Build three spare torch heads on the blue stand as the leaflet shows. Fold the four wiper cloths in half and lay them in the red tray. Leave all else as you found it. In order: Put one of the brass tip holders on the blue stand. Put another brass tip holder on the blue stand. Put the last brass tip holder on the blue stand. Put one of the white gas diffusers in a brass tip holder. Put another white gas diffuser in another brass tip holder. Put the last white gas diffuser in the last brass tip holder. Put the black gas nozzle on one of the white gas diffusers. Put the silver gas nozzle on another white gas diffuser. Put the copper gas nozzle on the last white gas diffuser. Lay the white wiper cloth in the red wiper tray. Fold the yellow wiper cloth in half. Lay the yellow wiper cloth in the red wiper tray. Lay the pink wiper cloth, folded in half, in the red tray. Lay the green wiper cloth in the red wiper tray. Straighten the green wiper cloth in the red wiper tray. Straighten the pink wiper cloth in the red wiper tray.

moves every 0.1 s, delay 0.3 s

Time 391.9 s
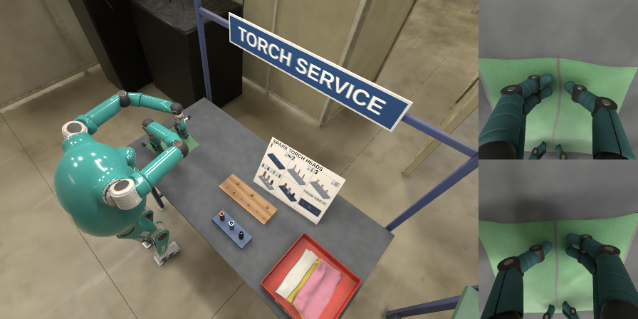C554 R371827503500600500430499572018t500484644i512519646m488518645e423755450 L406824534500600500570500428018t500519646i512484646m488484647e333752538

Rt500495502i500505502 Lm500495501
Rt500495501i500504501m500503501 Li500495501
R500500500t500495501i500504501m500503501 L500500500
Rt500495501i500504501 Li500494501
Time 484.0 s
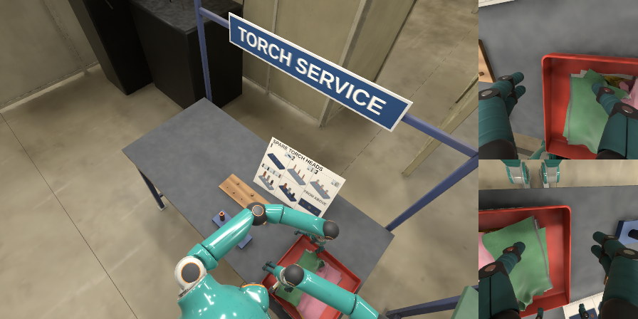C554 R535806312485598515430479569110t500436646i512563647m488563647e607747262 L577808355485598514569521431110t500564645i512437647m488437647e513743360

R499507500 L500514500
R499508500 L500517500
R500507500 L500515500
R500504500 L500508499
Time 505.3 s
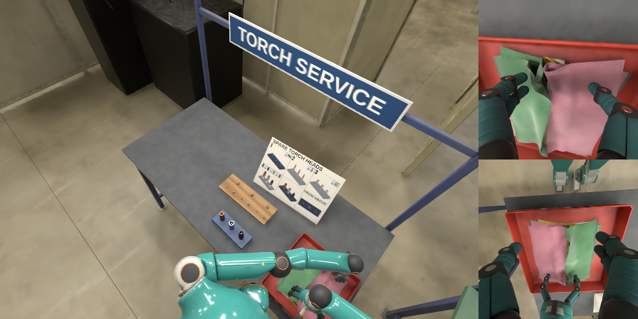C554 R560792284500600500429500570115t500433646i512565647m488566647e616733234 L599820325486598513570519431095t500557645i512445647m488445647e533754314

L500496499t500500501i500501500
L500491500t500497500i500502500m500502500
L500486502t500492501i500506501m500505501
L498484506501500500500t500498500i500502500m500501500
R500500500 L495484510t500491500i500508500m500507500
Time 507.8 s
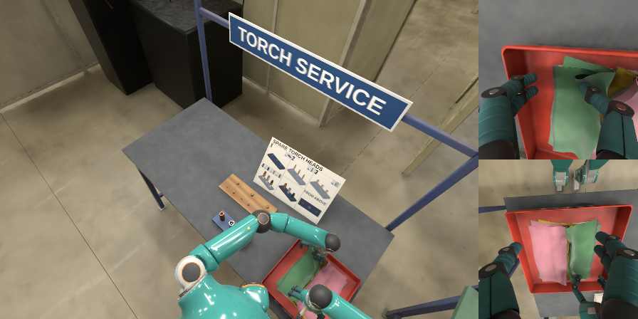C554 R560792284500600500429500570115t500433646i512565647m488566647e616733234 L581819346486598514570520431065t500542645i512460646m488460647e518749354

L500479498496500497500
L501475497496500496500
L502472496496500495500
L503470494495500495500
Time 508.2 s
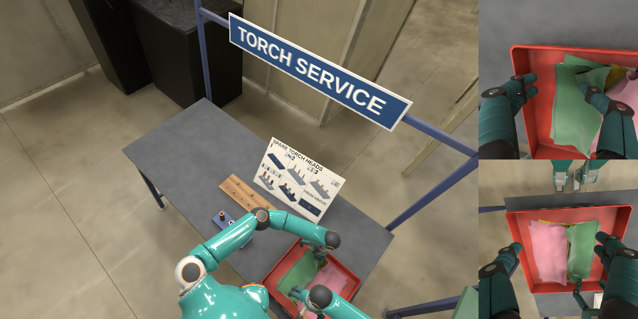C554 R560792284500600500429500570115t500433646i512565647m488566647e616733234 L581813345489599511570516430065t500542645i512460646m488460647e516745357

L502471494495500496500
L502474494495500496500
L502480495496500497500
L501486497498500498500
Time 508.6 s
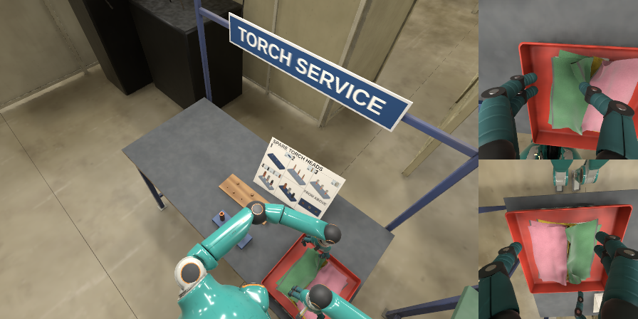C554 R560792284500600500429500570115t500433646i512565647m488566647e616733234 L582800343496600504571506430065t500542645i512460646m488460647e512739360

L500492499499500499500
L500497500
hold
hold
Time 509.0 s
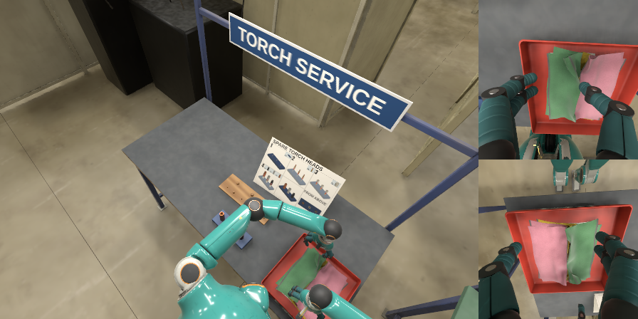C554 R560792284500600500429500570115t500433646i512565647m488566647e616733234 L582793341500600501571500429065t500542645i512460646m488460647e511736362

R500498500t500495500i500506500m500505500 L498498500t500505500i500495500m500495500
R501496499t500493501i500509500m500508500 L494496500t500513500i500486500m500486500
R501493499t500493500 L489492500t500520500i500479500m500479500
R501490498 L484488500t500526500i500479501m500477500
R502487498 L479484500499500500500t500519501i500478500m500478500
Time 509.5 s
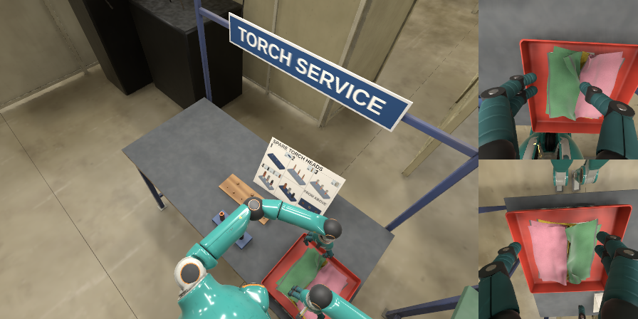C554 R560791284500600500429500570121t500430646i512569647m488569647e616733234 L582792341500600500571500429069t500544645i512457647m488457647e511736362

R503485497 L475482500m500486499
R503483497 L472481499t500505500
R503482496 L470479499t500505499
R503481496 L468478500t500503499
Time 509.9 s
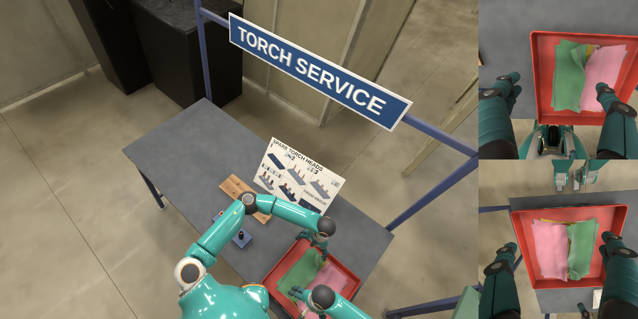C554 R561786283500600500429500571126t500425646i512574647m488574647e616729232 L572786341500600500571500429126t500572646i512428647m488427647e503732368

R503481496 L467478500
R503481497 L466479500
R503482497 L467480500
R503484496 L468481500
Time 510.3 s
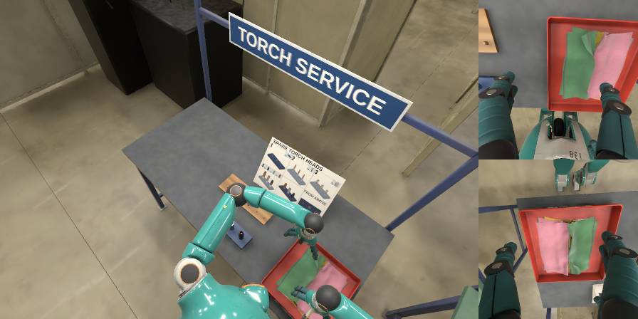C554 R563777282500600500429500571126t500425646i512574647m488574647e615724228 L558776341501600500571500429126t500575646i512426647m488426647e492726374

R503486496 L469483499
R503488497 L471485499
R503490498 L474489500
R503494498 L478493500
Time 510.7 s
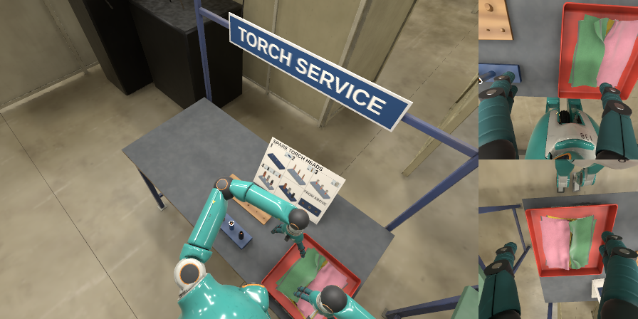C554 R564770280500600500429500571126t500425646i512574647m488574647e615721225 L544768341501600500571500429126t500575646i512426647m488426647e480722378

R502497498 L482497500
R501499498 L488498500
R501500499 L492499500
hold
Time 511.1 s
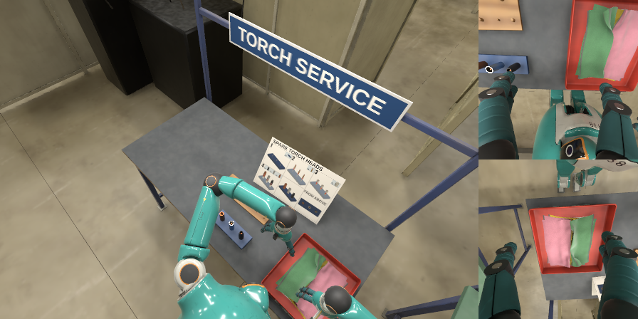C554 R565767279500600500429500571126t500425646i512574647m488574647e614720224 L534765341500600500571500429126t500575646i512426647m488426647e473720380

hold
hold
hold
hold
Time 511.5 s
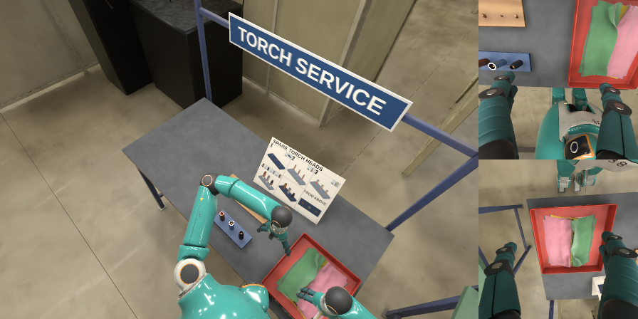C554 R565767279500600500429500571126t500425646i512574647m488574647e614720223 L532764341500600500571500430126t500575646i512426647m488426647e470720381

hold
hold
hold
hold
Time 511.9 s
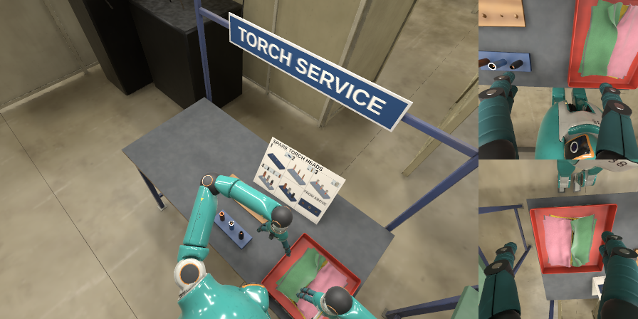C554 R565767279500600500429500571126t500425646i512574647m488574647e614720223 L532764341500600500571500429126t500575646i512426647m488426647e470720381

hold
hold
hold
hold
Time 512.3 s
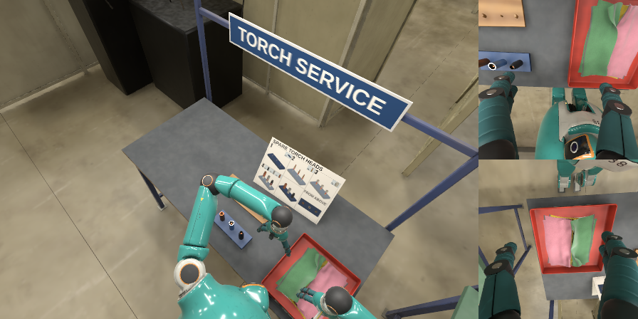C554 R565767279500600500429500571126t500425646i512574647m488574647e614720223 L532764341500600500571500429126t500575646i512426647m488426647e470720381

done
